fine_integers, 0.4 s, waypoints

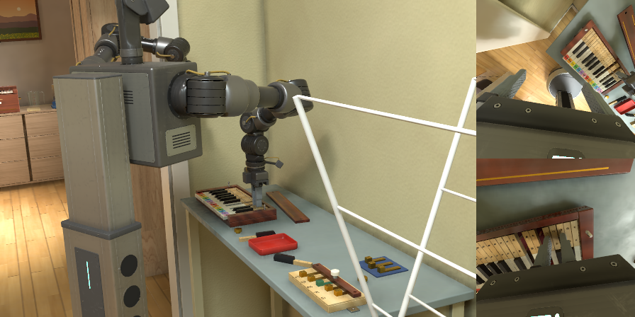R 497 -82 49, -1 0 -100, -50 -87 1, 18. L 521 265 298, 0 0 -100, 0 -100 0, 110. Base. Camera -1131 -1339 677, 75 62 -22, 62 -78 -5
49675,-8180,4920,30325,-8034,-105,1793,52077,26500,29792,31413,0,-24,11000,0,0,0

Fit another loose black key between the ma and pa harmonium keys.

49751,-8105,9398,30328,-8034,-107,1793,52071,26486,29801,31411,-10,-22,11000,3,-2,1
